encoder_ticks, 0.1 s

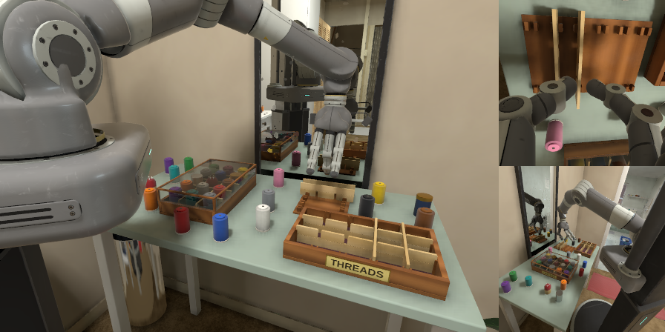R joints -56 66 -49 71 22 82 109, 634 307 107, -7 -9 -99, -60 -79 11, 10, tips 0 -18 176, 30 122 159, 0 15 177, -30 122 159. Torso joints 787. Base. Camera 222 -392 375, 23 92 -32, 97 -24 -1
1414,2795,1486,2860,2293,2975,3286,10,0,-18,176,30,122,159,0,15,177,-30,122,159,787,0,0,2048

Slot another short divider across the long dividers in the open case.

1416,2808,1494,2867,2310,2952,3288,11,0,-18,176,30,125,156,0,15,178,-30,126,155,787,0,0,2048
